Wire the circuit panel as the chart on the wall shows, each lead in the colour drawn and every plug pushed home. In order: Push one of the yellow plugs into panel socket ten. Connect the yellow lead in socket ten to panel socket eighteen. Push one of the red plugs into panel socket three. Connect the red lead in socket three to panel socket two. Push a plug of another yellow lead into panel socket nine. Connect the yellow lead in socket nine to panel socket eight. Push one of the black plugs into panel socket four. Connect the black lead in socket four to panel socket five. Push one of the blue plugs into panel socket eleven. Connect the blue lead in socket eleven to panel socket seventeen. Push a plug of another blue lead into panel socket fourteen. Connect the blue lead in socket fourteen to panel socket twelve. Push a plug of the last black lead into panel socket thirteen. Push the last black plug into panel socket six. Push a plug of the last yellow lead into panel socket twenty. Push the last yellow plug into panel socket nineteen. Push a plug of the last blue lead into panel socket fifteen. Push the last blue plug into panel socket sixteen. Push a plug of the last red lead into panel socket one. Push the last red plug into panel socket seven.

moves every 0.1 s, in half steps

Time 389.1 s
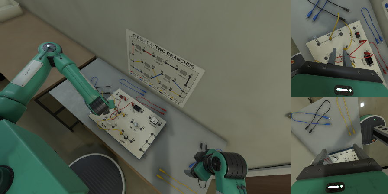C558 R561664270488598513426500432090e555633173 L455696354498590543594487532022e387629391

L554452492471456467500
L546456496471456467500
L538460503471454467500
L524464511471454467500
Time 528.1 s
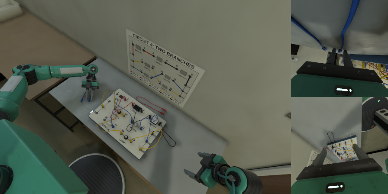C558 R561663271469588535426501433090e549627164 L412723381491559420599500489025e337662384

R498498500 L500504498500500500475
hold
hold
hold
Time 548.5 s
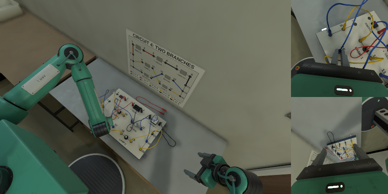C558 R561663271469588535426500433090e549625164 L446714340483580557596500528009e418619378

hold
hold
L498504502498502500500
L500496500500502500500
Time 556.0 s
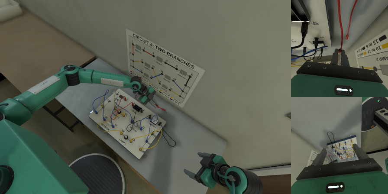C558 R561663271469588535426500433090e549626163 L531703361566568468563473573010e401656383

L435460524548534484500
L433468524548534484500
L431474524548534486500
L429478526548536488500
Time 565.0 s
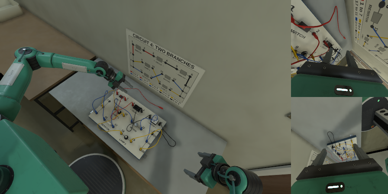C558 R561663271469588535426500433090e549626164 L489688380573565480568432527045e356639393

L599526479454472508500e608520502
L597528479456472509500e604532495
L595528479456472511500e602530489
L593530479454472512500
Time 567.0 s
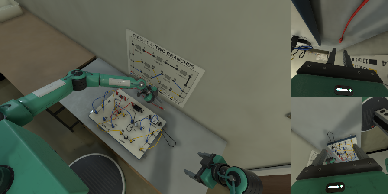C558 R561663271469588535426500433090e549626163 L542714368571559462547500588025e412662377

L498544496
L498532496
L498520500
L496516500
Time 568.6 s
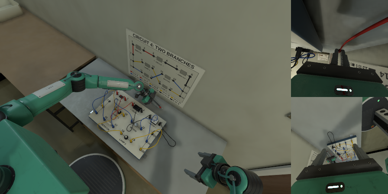C558 R561663271469588535426500433090e549626164 L537717368571558461549498587010e408665377

L412416505518512493500e412438557
L406420503530518491500e408434551
L410434503542526489500e415438541
L418450503548530486500
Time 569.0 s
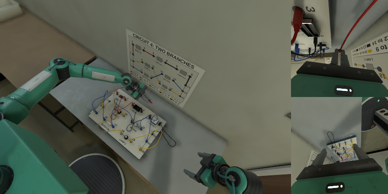C558 R561663271469588535426500433090e549626163 L518702369571562466559474576010e389652388

L420456505550532486500
L420462505552532488500
L420468505554534488500
L422474505552536490500
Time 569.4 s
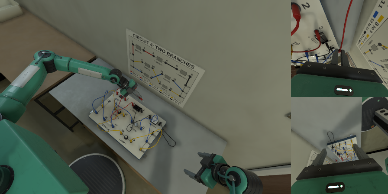C558 R561663271469588535426500433090e549626163 L502695370570567474570444545010e373642392

L424478505552536492500
L424482505552536494500e442468502
L424486505552536494500e440466500
L424490507552538494500
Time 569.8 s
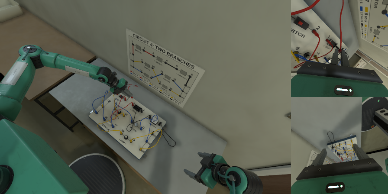C558 R561663271469588535426500433090e549626163 L486692372568571482573431501010e359635393

L426494506550538496500
L428494506550538498500
L428498504550538500500
L434500504550540502500
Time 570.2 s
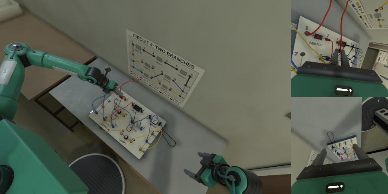C558 R561663271469588535426500433090e549626164 L472692373565575491565438457010e346632391

L438502506550540502500
L440506506550542504500
L442508506548542504500e460486489
Re502496504 L446512506548542506500e468484489
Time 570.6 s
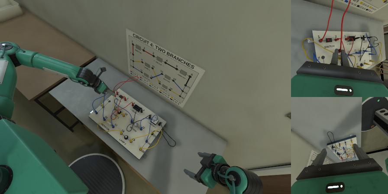C558 R561663271469588535426500433090e549625163 L460693375562578500547462420010e336629389

L450516506548542508500e472486491
L454524506546542510500
L458528505544540511500
L466540503532528507500
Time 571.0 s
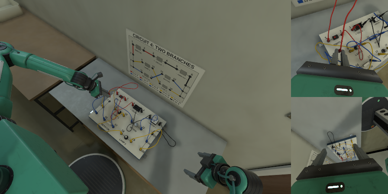C558 R561663271469588535426500433090e549626164 L451699376558581509522495403010e330628387

L478544501518516503500
L488532498508508502500
hold
hold
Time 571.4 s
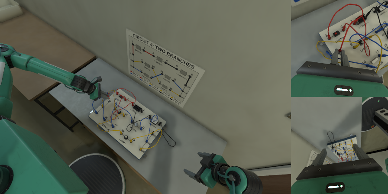C558 R561663271469588535426500433090e549626164 L449704376558581510517500401010e329630386

hold
L498498500
hold
L498500500
L494510496500500502500
L490522492502500502500
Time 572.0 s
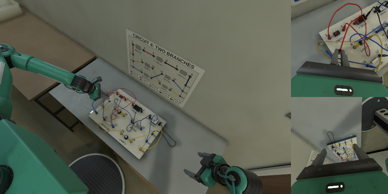C558 R561663271469588535426500433090e549626164 L448705376557581510517500401010e329631386

L490524494
L494518498
L500512500
L506508500
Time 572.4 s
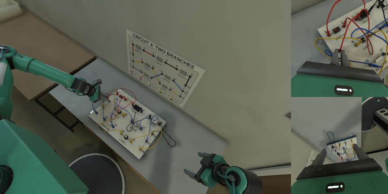C558 R561663271469588535426500433090e549626164 L448709375557581511517501401010e330633387

L508506502
L506504502
L500504500
L496506498
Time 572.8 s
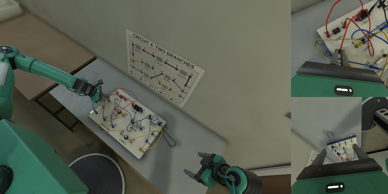C558 R561663271469588535426500433090e549626164 L449710376557581511517501401010e331633387

hold
hold
hold
L498508500502500496500
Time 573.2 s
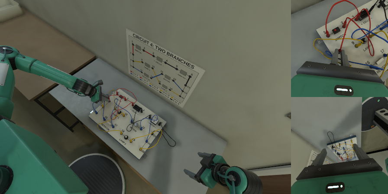C558 R561663271469588535426500433090e549626164 L449711376557581511517501401010e331634387

L498516500502500494500
L498520500
L498518500
L498520500
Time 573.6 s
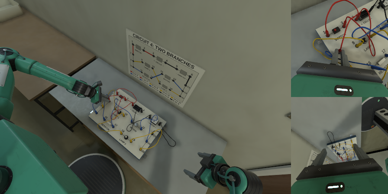C558 R561663271469588535426500433090e549626164 L449713375560579511517501401010e330636387

L498522500
L500516500
L498514500
L496506500e508492504
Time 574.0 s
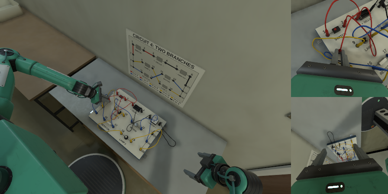C558 R561663271469588535426500433090e550626164 L449714375561579511517501401010e330637387

L496498500500500502500
L496496500
hold
hold
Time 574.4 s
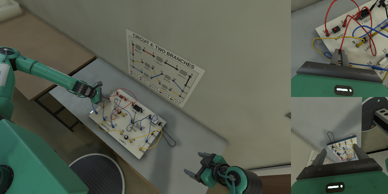C558 R561663271469588535426500433090e549626164 L449714375560579511517501401010e331635387

hold
L496498500500500500512
hold
hold
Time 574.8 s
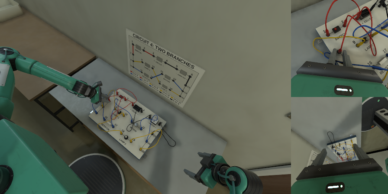C558 R561663271469588535426500433090e549626164 L449714376560579511517501401022e330635387

hold
hold
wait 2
L482474495
L466446491
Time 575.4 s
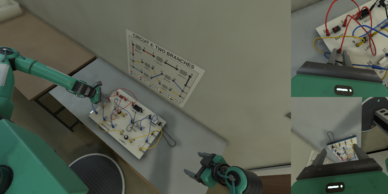C558 R561663271469588535426500433090e549626164 L448712375560579511517501401022e329635386

L456412491498498502500
L456392491496494506540
L468380495490486514540
L478384497485478523540e504444498
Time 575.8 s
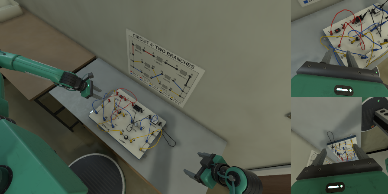C558 R560663271469588535426500433090e549626164 L439691374555582512522499402058e318626381

L478406503481468533532e530440511
L466428513481462539500e536442511
L437450532483462537500
L408464549487466530500
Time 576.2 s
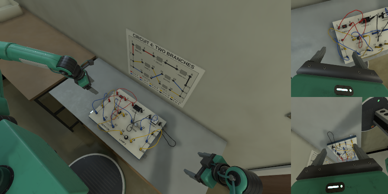C558 R561663271469588535426500433090e550626164 L431675377531595511546496411090e321616382

L390468560493476522500
L384466564497484516500
L386466564496488512500e424520452
L390466562498490510500
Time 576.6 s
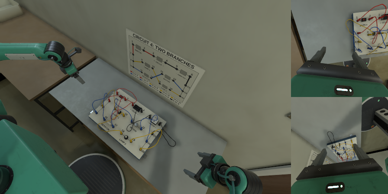C558 R560663271469588535426500433090e549626164 L408668390518598510558498418090e306619373

L408470551498494506500
L429478540500496504500
L459488523
L484494509500498502500
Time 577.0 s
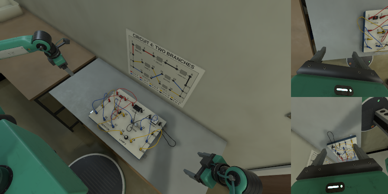C558 R560663271469588535426500433090e549626164 L394664399515598510560499420090e297624366

L498498500
hold
hold
hold
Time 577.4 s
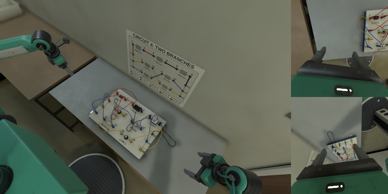C558 R561663271469588535426500433090e550626164 L394664399514599510561500420090e297624366

hold
hold
hold
hold
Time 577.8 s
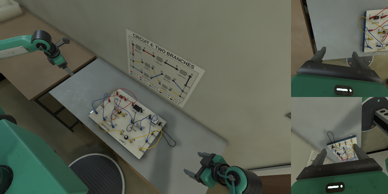C558 R561663271469588535426500433090e549626164 L394664399514599510561500420090e297624366

hold
hold
hold
hold
